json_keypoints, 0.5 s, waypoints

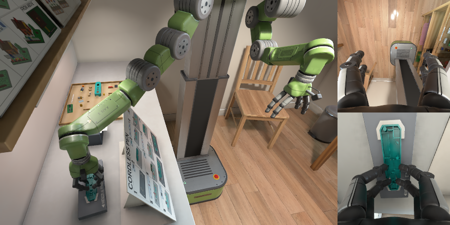R 395 -647 45, 2 0 -100, -9 100 0, 23, tips 19 -20 146, 18 19 146, -18 12 143, -18 -14 144. L 347 171 259, 0 0 -100, 0 -100 0, 126, tips 18 74 147, 18 -74 147, -18 -74 147, -18 74 147. Base. Camera 840 -478 734, -75 21 -63, 23 97 5
{"right": {"points": [392.3, -647.5, 165.3, 396.6, -668.7, 45.3, 392.7, -625.9, 45.3], "thumb": [19.4, -20.2, 145.9], "index": [18.4, 18.7, 145.5], "middle": [-18.4, 11.6, 143.1], "ring": [-18.4, -13.6, 143.8]}, "left": {"points": [347.4, 171.3, 378.8, 347.3, 98.4, 258.7, 347.4, 244.5, 258.8], "thumb": [18.4, 74.0, 146.6], "index": [18.4, -74.1, 146.5], "middle": [-18.4, -74.1, 146.5], "ring": [-18.4, 74.1, 146.5]}, "base": [0.0, 0.0, 0.000]}

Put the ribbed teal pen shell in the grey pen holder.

{"right": {"points": [399.9, -645.9, 165.2, 404.0, -659.1, 45.2, 401.4, -631.8, 45.3], "thumb": [18.4, -15.2, 144.4], "index": [18.4, 11.2, 143.0], "middle": [-18.4, 11.3, 142.9], "ring": [-18.4, -13.3, 143.6]}, "left": {"points": [347.9, 171.6, 378.6, 347.8, 98.6, 258.5, 347.8, 244.7, 258.6]}, "base": [-0.2, 0.0, 0.000]}
